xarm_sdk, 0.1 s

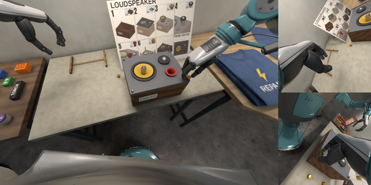R 459 -164 134, 0 0 -100, -34 94 0, 11, tips 15 28 124, 15 65 125, 7 43 66. L 485 319 214, 0 0 -100, -94 34 0, 35, tips 15 -22 125, 21 -72 125, 4 -72 125. Base. Camera 199 5 424, 51 4 -86, 8 -100 0
right.set_servo_cartesian([459.0, -163.9, 134.2, -179.9, 0.1, -160.3])
right.set_gripper_position(101)
right.move_thumb(15.0, 27.9, 124.0)
right.move_index(15.0, 65.4, 125.4)
right.move_middle(6.5, 43.2, 66.3)
left.set_servo_cartesian([484.8, 319.0, 213.8, 179.9, -0.3, -110.1])
left.set_gripper_position(310)
left.move_thumb(15.3, -21.9, 124.7)
left.move_index(20.9, -71.8, 125.4)
left.move_middle(4.1, -72.0, 125.1)
base.move(0.0, 0.0, 0.0)

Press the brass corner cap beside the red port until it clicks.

right.set_servo_cartesian([459.1, -164.4, 135.7, -179.9, 0.1, -160.3])
right.set_gripper_position(105)
right.move_thumb(15.1, 27.5, 124.3)
right.move_index(14.7, 66.4, 125.3)
right.move_middle(6.5, 44.0, 70.0)
left.set_gripper_position(314)
left.move_thumb(15.3, -21.4, 124.6)
left.move_index(20.8, -71.9, 125.3)
left.move_middle(4.0, -72.5, 125.4)
